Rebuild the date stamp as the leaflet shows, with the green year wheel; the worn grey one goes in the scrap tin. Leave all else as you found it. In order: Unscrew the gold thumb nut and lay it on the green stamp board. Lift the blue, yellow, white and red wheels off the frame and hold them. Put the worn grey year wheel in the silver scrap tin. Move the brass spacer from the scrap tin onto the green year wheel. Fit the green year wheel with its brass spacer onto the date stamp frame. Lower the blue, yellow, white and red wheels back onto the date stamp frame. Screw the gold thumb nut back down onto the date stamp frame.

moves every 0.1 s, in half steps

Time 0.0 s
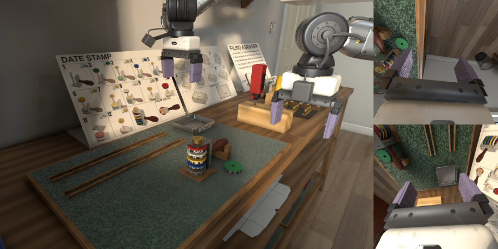C522 R496528418500600500426500567094e491487500 L560544365500600500574500433094e640502351

R500500500500500500468 L500500500500500500460
R496506488503500496500 L496500513500504500460
R488516472508500494500 L486502534500512500460
R480528452512500489500 L476504559500522500500
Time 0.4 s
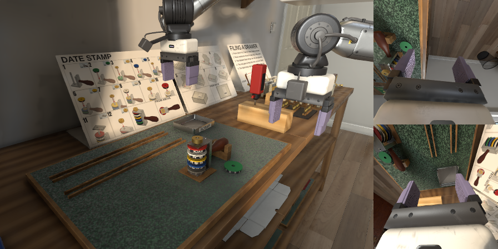C522 R495531415503600504426500567076e491488496 L558544369500600500570500429080e639503352

R473538438517498485500 L468504579500530500461
R471542430520498481500 L464506592500534500500
R471542430519500484500 L464506597500536500500
R475534441516500487500 L465506599500536500500
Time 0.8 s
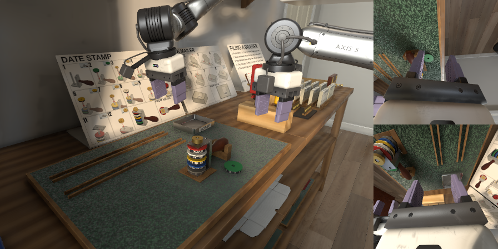C522 R489539401515597517426500567062e494489476 L551545388500600500551500414045e628505358

R482524460512500492500 L464506597500536500500
R489514479506500495500 L463506595500534500500
R495506491 L466506591502532499500
L473504574503526501500e454496533
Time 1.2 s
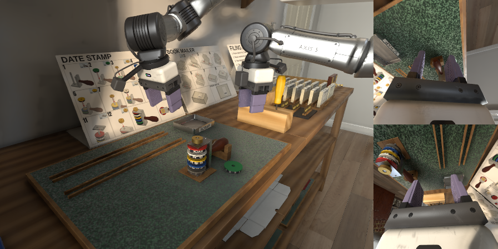C522 R487542396519596521425500567062e496488466 L544547408501600500529500404045e616506367

R500500500 L482502552501520502500
L490500525500512500500
L495500512
L499500503
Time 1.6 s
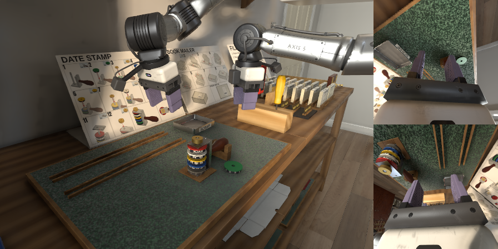C522 R487542396519596521426500567062e496488466 L542547413500600500522500402045e611505371

hold
hold
hold
B501500500
B508500500
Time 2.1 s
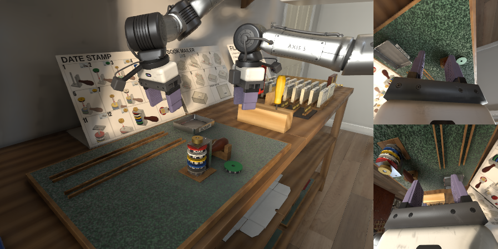C522 R487542396519596521426500567062e496488466 L542547413500600500522500402045e611505371

B521500500
B536500499
B549501499
B558501499
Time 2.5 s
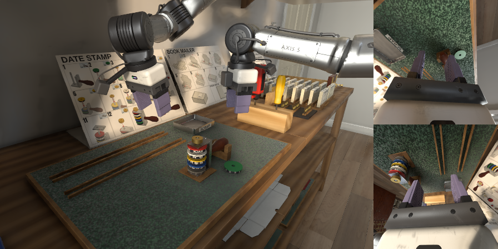C522 R478542387519596521426500567062e488488457 L533547404500600500522500402045e603505361

B563500499
B565500499
B562501499
B555501499
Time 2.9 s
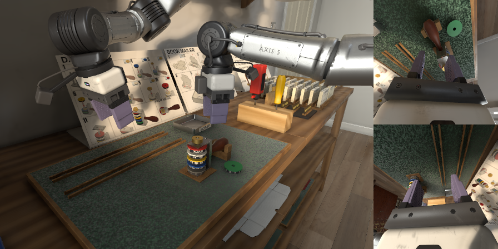C522 R460541368519596521426500567062e470488437 L515546384500600500521500402045e585505341

B545501499
B533501500
B519500500
hold
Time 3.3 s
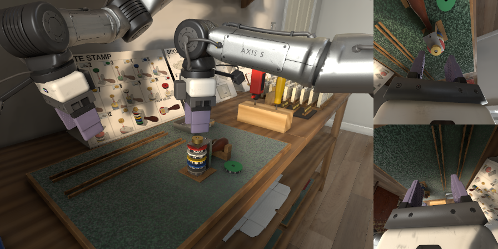C522 R450541356519596520426500567062e460488426 L505546372500600500521500402045e575505330

hold
hold
hold
hold
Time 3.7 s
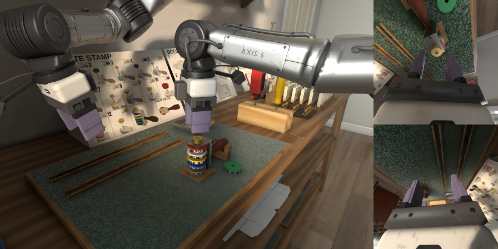C522 R451542357519596521426500567062e460488426 L506547373500600500521500402045e575505330

hold
hold
E499500
E486499
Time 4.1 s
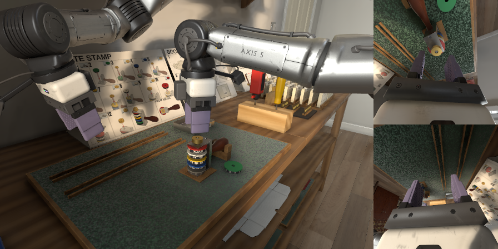C522 R450542357519596521426500567062e460488426 L505547373500600500521500402045e575505330

E460498
E426497
E393495
E368494
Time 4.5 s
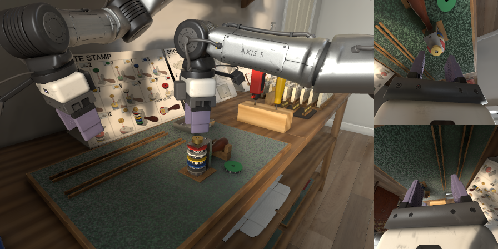C522 R450542357519596521426500567062e460488426 L505547373500600500521500402045e575505330

E354493
E354493
E367494
E392495
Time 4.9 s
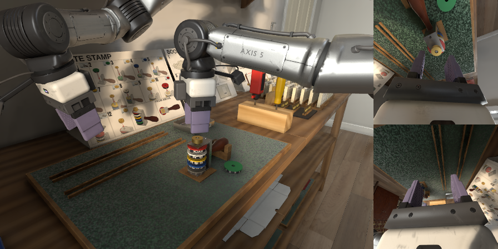C522 R450542357519596521426500567062e460488426 L505547373500600500521500402045e575505330

E428497
hold
hold
hold
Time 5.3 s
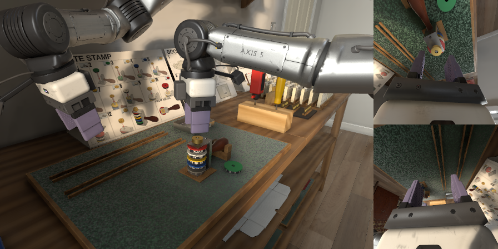C522 R450542357519596521426500567062e460488426 L505547373500600500521500402045e575505330

hold
hold
hold
L500500500500508500500
L500500500500546500500
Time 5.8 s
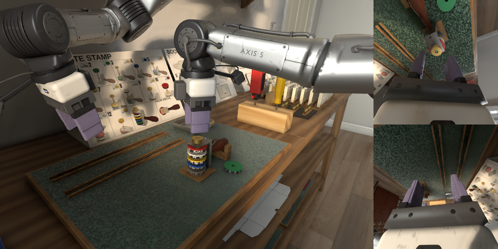C522 R450542357519596521426500567062e460488426 L505547373500600500519500402045e575505330

L500500500500588500500
L500500498500610500500
L500500500500614500500
L500500500502614500500
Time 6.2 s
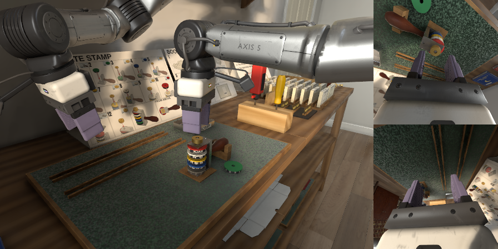C522 R450542357519596521426500567062e460488426 L505547373500600500451500413045e571498324

L500498500502616500500
L500498500500616500500
L500500500500614500500
L498500500500614500500e472452480
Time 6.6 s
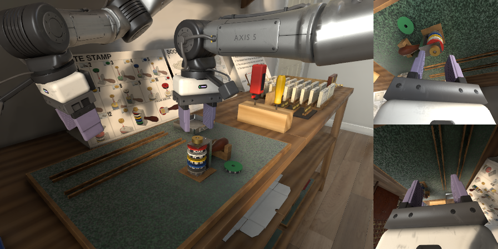C522 R450542357519596521426500567062e460488426 L505547373500600500403500476045e566490319

L498500500500616500500
L500498500500616500500
L500500500502614500500
L500500500502614500500
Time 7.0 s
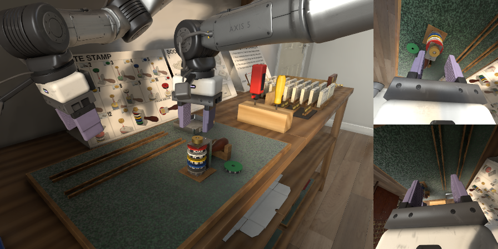C522 R450542357519596521426500567062e460488426 L505547373500600500417500555045e560480316

L500500500500614500500
L500498500500616500500
L500502500500608500500
L504520498500568500500
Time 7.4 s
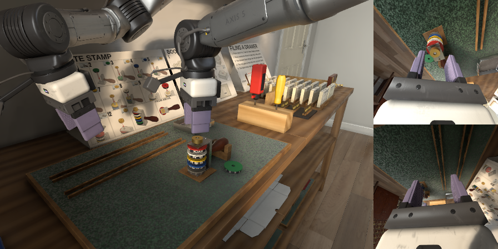C522 R450542357519596521426500567062e460488426 L505547373500600500482500598045e556473315

L506540498500528500500
L506542500
L502532502
L498518500
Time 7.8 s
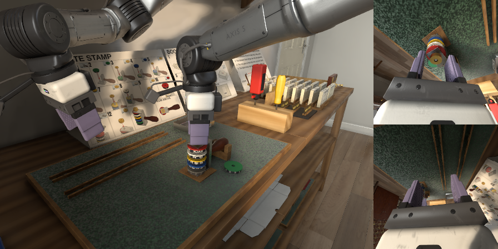C522 R450542357519596521426500567062e460488426 L506554373500600500495500600045e556476317

L500510500500500500473
L500504500
L500504500
hold
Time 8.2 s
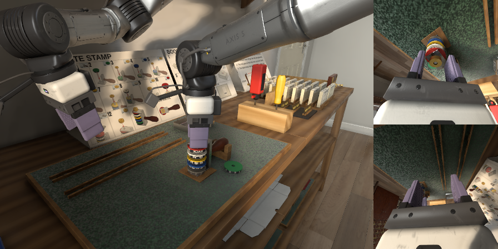C522 R450542357519596521426500567062e460488426 L506556373500600500495500600042e556477317

hold
hold
hold
hold
L500498500500500500492
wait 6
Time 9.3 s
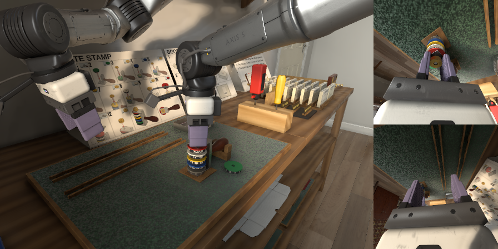C522 R450542357519596521426500567062e460488426 L506556373500600500495500600025e556477317

L500496500500454500500
L500496500500408500500
L500496500500384500500
L500498502500384500500e522532504
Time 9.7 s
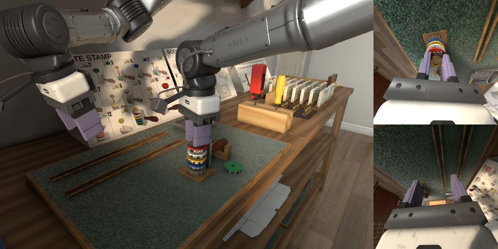C522 R450542357519596521426500567062e460488426 L506556373501600500446500584024e560482318

L500498500500384500500
L500498500500384500500
L500498500500384500500
L500498502500384500500
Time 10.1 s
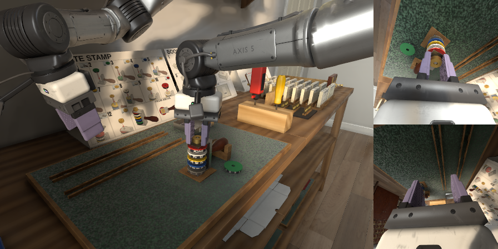C522 R450542357519596521426500567062e460488426 L506555373500600500402500517023e565489319

L500498500500386500500
L500498500500386500500
L500498500500384500500
L500498500500384498500
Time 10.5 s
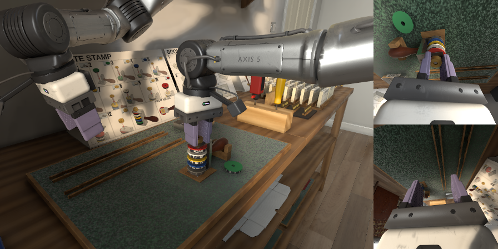C522 R450542357519596521426500567062e460488426 L506555373500600500420500440023e571498324

L500498500500384498500e522536528
L500498500500384500500
L500498500500386500500
L498498500500386500500
